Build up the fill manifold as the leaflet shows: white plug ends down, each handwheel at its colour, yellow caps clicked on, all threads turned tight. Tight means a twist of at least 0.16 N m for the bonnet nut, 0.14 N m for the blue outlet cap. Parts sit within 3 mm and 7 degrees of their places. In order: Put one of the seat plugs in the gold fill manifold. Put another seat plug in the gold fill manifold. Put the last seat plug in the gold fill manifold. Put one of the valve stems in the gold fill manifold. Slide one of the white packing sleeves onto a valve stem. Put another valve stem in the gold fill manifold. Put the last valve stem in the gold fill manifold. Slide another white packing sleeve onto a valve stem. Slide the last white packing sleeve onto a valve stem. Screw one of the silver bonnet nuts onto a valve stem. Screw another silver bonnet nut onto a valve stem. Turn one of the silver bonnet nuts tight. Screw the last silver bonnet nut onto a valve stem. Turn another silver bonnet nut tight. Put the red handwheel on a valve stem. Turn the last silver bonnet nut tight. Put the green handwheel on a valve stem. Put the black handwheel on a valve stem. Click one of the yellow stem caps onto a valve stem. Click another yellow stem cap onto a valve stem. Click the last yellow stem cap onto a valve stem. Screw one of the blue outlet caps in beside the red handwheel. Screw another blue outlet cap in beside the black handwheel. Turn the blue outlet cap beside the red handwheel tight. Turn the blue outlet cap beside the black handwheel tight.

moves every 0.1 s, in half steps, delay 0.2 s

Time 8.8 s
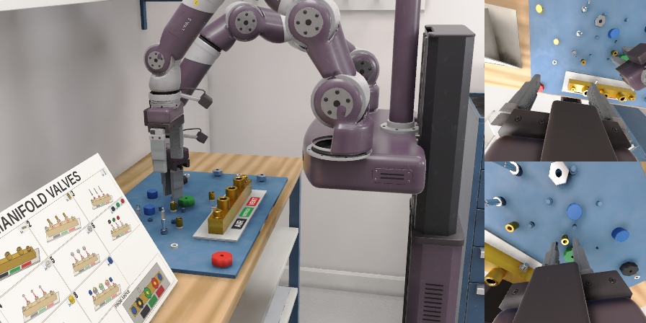C517 R452636609500600500436500577029e500529617 L456602566500600500525500597094e505496551

hold
R502504499500498500500
R502510499
R502518499
R502524499
R502522499
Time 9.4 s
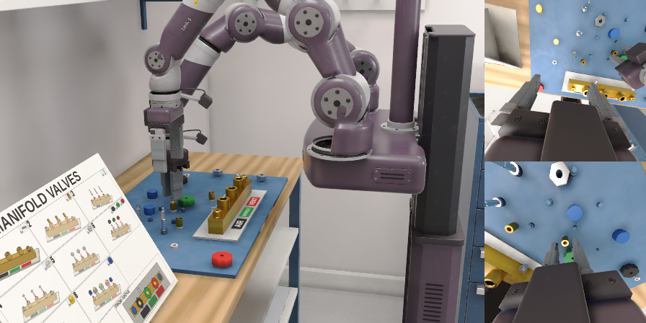C517 R451637609500600500436500576029e499530617 L456602566500600500525500597094e505496551

R503514501
hold
hold
hold
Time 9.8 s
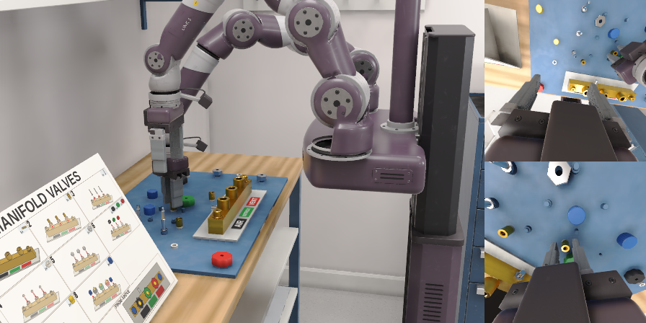C517 R451642609500600500435500576029e498533617 L456602566500600500525500597094e505496551

R502498499498500501482
hold
hold
hold
hold
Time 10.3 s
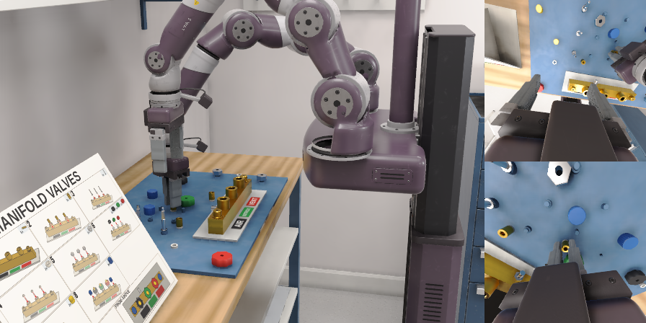C517 R451642608500600499435500576015e498533617 L456602566500600500525500597094e505496551

R503498501500500500495
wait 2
R504488501
R510474499
R526452496
R546436492
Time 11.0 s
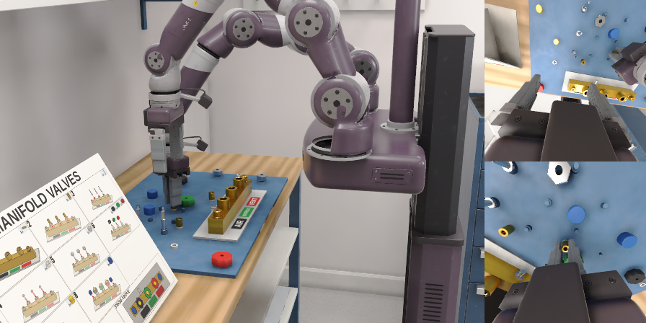C517 R452641609499600499436500576015e498532617 L456602566500600500525500597094e505496551

R569426486
R589428484
R601444483
R605466481501500497500
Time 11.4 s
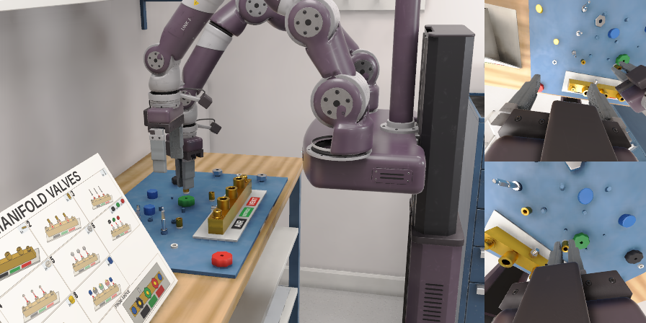C517 R463627606498600499436499576015e506519616 L456602566500600500525500597094e505496551

R595482482
R579494485
R558504490
R538510494
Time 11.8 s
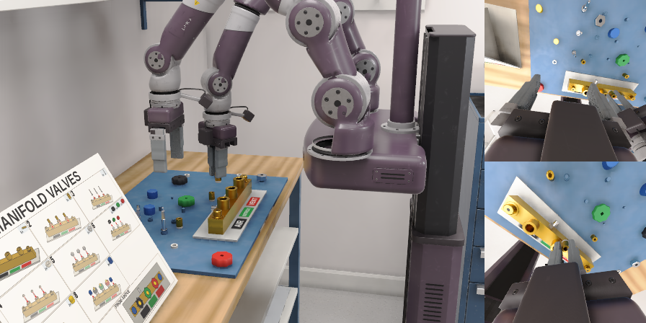C517 R483621603498600500436499576015e519506614 L456602566500600500525500597094e505496551

R518508498
hold
hold
hold
